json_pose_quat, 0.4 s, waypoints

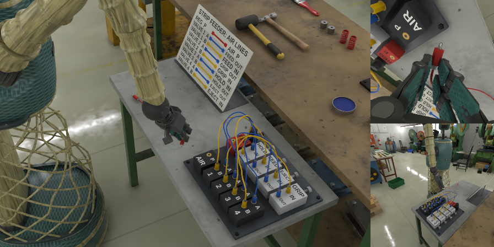R 625 -313 878, 43 30 -85, -78 60 -18, 14. Base. Camera 431 -1489 2052, 12 72 -69, 99 -16 0
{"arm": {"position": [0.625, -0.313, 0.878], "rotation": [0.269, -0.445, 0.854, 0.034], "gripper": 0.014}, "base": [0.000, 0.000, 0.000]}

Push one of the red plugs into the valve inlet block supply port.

{"arm": {"position": [0.650, -0.348, 0.887], "rotation": [0.416, -0.272, 0.865, 0.063], "gripper": 0.000}}
